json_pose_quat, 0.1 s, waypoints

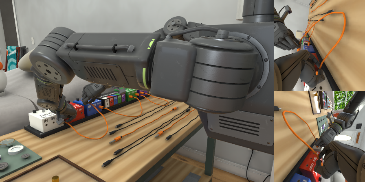R 685 -36 860, 64 0 -76, 0 100 0, 0, tips 14 31 90, 16 46 92, 5 37 57, -8 35 50, -18 34 46. L 703 74 801, 59 -1 -81, 2 100 0, 0, tips 14 -31 91, 16 -46 92, 6 -37 55, -9 -35 49, -18 -34 44. Base. Camera -15 512 1135, 59 -77 -25, -79 -61 -1
{"right": {"position": [0.685, -0.036, 0.860], "rotation": [0.343, 0.002, 0.939, 0.000], "gripper": 0.000, "thumb": [0.014, 0.031, 0.090], "index": [0.016, 0.046, 0.092], "middle": [0.005, 0.037, 0.057], "ring": [-0.008, 0.035, 0.050], "little": [-0.018, 0.034, 0.046]}, "left": {"position": [0.703, 0.074, 0.801], "rotation": [0.309, 0.010, 0.951, -0.003], "gripper": 0.000, "thumb": [0.014, -0.031, 0.091], "index": [0.016, -0.046, 0.092], "middle": [0.006, -0.037, 0.055], "ring": [-0.009, -0.035, 0.049], "little": [-0.018, -0.034, 0.044]}, "base": [0.000, 0.000, 0.000]}

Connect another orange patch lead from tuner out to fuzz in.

{"right": {"rotation": [0.345, 0.003, 0.939, -0.001], "thumb": [0.015, 0.035, 0.088], "index": [0.016, 0.042, 0.091], "middle": [0.005, 0.037, 0.056], "ring": [-0.008, 0.036, 0.049], "little": [-0.017, 0.034, 0.046]}, "left": {"position": [0.699, 0.073, 0.803], "rotation": [0.309, 0.011, 0.951, -0.003], "gripper": 0.004, "thumb": [0.015, -0.026, 0.090], "index": [0.015, -0.052, 0.092], "middle": [0.005, -0.036, 0.061], "ring": [-0.009, -0.035, 0.053], "little": [-0.018, -0.033, 0.047]}}
